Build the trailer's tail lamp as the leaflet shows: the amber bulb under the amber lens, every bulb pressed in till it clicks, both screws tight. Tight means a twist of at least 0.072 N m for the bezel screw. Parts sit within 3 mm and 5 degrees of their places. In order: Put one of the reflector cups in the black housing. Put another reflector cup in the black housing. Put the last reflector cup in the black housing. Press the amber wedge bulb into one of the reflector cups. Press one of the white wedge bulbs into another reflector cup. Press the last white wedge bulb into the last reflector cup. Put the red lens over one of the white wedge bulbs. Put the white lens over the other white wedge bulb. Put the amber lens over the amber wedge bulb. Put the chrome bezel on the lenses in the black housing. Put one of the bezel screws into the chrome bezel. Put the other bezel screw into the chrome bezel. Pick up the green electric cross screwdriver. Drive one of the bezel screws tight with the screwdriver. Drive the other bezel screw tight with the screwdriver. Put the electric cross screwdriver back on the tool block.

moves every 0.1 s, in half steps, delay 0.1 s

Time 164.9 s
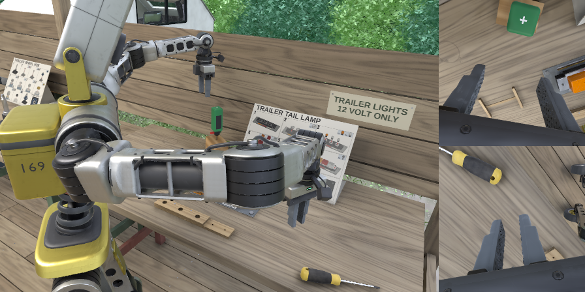C526 R552630407501600499413500450019e514559348 L488600577501600500540499408062e422557548

hold
hold
hold
hold
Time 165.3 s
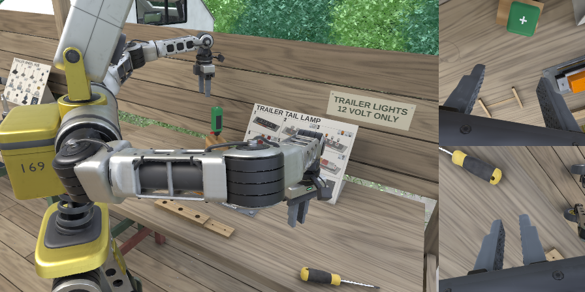C526 R552630407501600499413500450019e514559348 L488600577501600500540499408062e422557548

hold
hold
hold
hold
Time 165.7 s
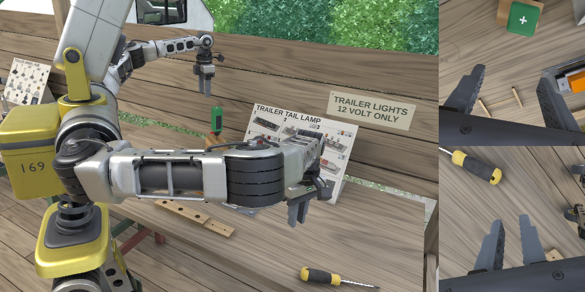C526 R552630407501600499413500450019e514559348 L488600577501600500540499408062e422557548

done
